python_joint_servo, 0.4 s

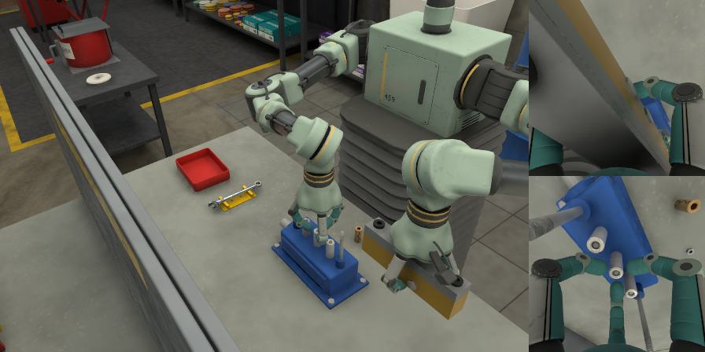R joints 83 -3 -80 82 -141 123 101, 468 110 111, 0 0 -100, -50 86 0, 27, tips 0 -21 133, 19 11 133, -18 11 132. L joints 105 62 -96 107 -120 114 8, 465 352 185, 3 0 -100, 100 0 3, 27, tips 0 22 133, 19 -11 132, -19 -10 132. Torso joints 325. Base. Camera 893 621 777, -40 -69 -60, -83 55 -7
right.servo_j([1.450, -0.061, -1.396, 1.426, -2.465, 2.139, 1.768])
right.gripper.move(0.027)
right.move_thumb(0.000, -0.021, 0.133)
right.move_index(0.019, 0.011, 0.133)
right.move_middle(-0.018, 0.011, 0.132)
left.servo_j([1.835, 1.077, -1.678, 1.869, -2.101, 1.990, 0.135])
left.gripper.move(0.027)
left.move_thumb(0.000, 0.022, 0.133)
left.move_index(0.019, -0.011, 0.132)
left.move_middle(-0.019, -0.010, 0.132)
torso.move(0.325)
base.move(0.000, 0.000, 0.000)

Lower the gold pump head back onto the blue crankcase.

right.servo_j([1.569, 0.006, -1.339, 1.594, -2.386, 2.256, 1.806])
right.gripper.move(0.026)
right.move_thumb(0.000, -0.021, 0.132)
right.move_middle(-0.017, 0.010, 0.132)
left.servo_j([1.850, 1.078, -1.675, 1.874, -2.101, 2.004, 0.133])
left.gripper.move(0.012)
left.move_thumb(0.000, 0.015, 0.127)
left.move_index(0.016, -0.008, 0.129)
left.move_middle(-0.016, -0.007, 0.129)
